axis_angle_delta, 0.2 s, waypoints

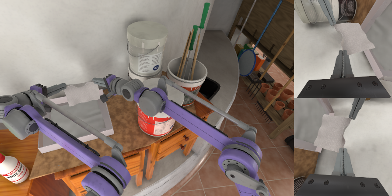R 600 420 1212, 65 68 -34, 24 25 94, 2. L 572 561 1211, 80 -48 -36, -31 18 -93, 2. Camera -32 292 1757, 67 -13 -73, -13 -99 6

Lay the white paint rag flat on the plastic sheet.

right position: 1.4 2.2 -2.4; rotation: 0.32 -0.11 -0.94 1.3; gripper: 0.0
left position: 1.4 2.2 -2.5; rotation: 0.25 0.70 0.67 0.5; gripper: 0.0
